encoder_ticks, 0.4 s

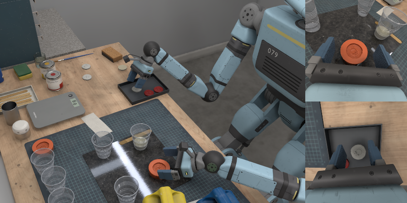R joints 26 -1 19 110 4 -105 156, 617 -398 52, 53 7 -85, 12 -99 0, 54. L joints 54 31 -65 89 -139 23 19, 747 83 62, 70 -64 -31, -67 -74 0, 94. Torso joints 295. Camera 1185 700 987, -40 -65 -65, -87 50 3
2339,2031,2267,3299,2099,858,3823,54,2664,2405,1311,3059,469,2306,2270,94,295

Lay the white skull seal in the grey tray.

2406,2046,2261,3331,2092,757,3834,54,2690,2468,1326,3158,488,2362,2303,94,294
